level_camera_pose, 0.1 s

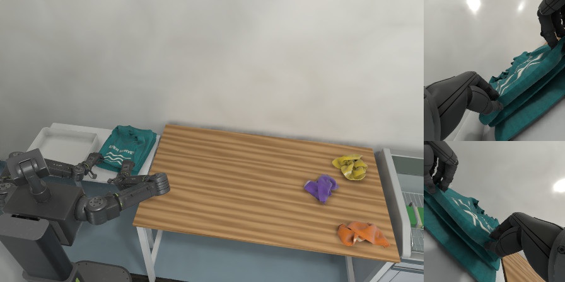R -438 1585 1313, 2 79 62, 2 -62 79, 2, tips 15 29 105, 18 44 106, 6 43 106, -11 38 102, -23 40 92. L -597 1585 1356, 23 78 58, -29 62 -73, 1, tips 12 -30 105, 18 -44 106, 4 -43 107, -11 -39 103, -23 -39 92. Base. Camera 1651, 2 72 69, 100 -3 0
R390896578502579562502438579002t500500500i500500500m500500500r500500500l500500500 L351896589523578558471562427001t500500500i500500500m500500500r500500500l500500500 B500500500

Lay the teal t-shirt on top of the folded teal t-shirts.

R390896575501579562501438579000t502534482i497479490m498489494r501497498l501500500 L350896585522579558472562426000t505464481i498520490m501512493r501504497l500499500
